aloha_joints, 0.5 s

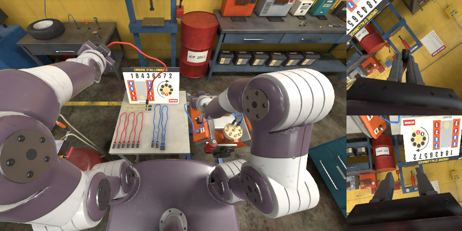R joints -11 -9 39 125 0 -32 0, 469 -107 1231, 82 16 -55, -19 98 0, 50. L joints 11 -19 17 119 -1 -9 -50, 499 272 1454, 93 17 -32, 13 66 74, 14. Torso joints 887. Base. Head 0 57. Camera 11 0 1749, 54 0 -84, 0 -100 0
[0.188, -0.330, 0.299, 2.081, -0.016, -0.155, -0.880, 0.15, -0.198, -0.156, 0.689, 2.177, 0.001, -0.554, 0.001, 0.53, 0.887, 0.000, 0.000, 0.000, 0.001, 0.999]

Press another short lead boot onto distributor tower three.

[0.187, -0.330, 0.299, 2.081, -0.016, -0.155, -0.879, 0.00, -0.198, -0.156, 0.689, 2.177, 0.001, -0.554, 0.001, 0.53, 0.887, 0.000, 0.000, 0.000, 0.001, 0.999]
